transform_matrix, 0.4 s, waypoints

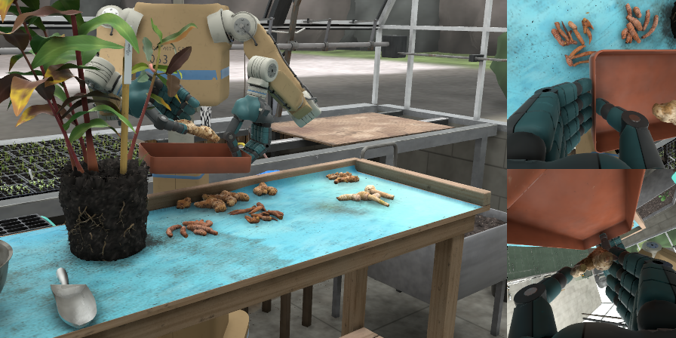R 503 138 279, -21 85 -49, -95 -6 31, 64, tips 0 -48 180, 43 42 183, 14 42 183, -14 42 183, -43 42 183. L 398 299 161, 15 -20 -97, 45 -86 25, 0, tips 0 15 179, 43 -9 183, 14 -9 183, -14 -9 183, -43 -9 183. Camera 2166 571 563, -96 -13 -24, -14 99 2
right matrix: -0.230 -0.951 -0.209 0.503 -0.528 -0.058 0.847 0.138 -0.817 0.305 -0.489 0.279; gripper: 0.064; thumb: 0.000 -0.048 0.180; index: 0.043 0.042 0.183; middle: 0.014 0.042 0.183; ring: -0.014 0.042 0.183; little: -0.043 0.042 0.183
left matrix: 0.877 0.455 0.154 0.398 0.478 -0.855 -0.199 0.299 0.042 0.248 -0.968 0.161; gripper: 0.000; thumb: 0.000 0.015 0.179; index: 0.043 -0.009 0.183; middle: 0.014 -0.009 0.183; ring: -0.014 -0.009 0.183; little: -0.043 -0.009 0.183

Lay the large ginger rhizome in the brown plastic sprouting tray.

right matrix: -0.258 -0.935 -0.243 0.500 -0.552 -0.064 0.831 0.138 -0.793 0.349 -0.500 0.236; gripper: 0.049; thumb: 0.000 -0.028 0.177; index: 0.043 0.031 0.181; middle: 0.014 0.032 0.181; ring: -0.014 0.033 0.182; little: -0.043 0.033 0.182
left matrix: 0.877 0.454 0.157 0.398 0.478 -0.854 -0.203 0.299 0.042 0.254 -0.966 0.161; thumb: 0.000 -0.002 0.171; index: 0.043 -0.002 0.180; middle: 0.014 -0.002 0.180; ring: -0.014 -0.002 0.180; little: -0.043 -0.002 0.180
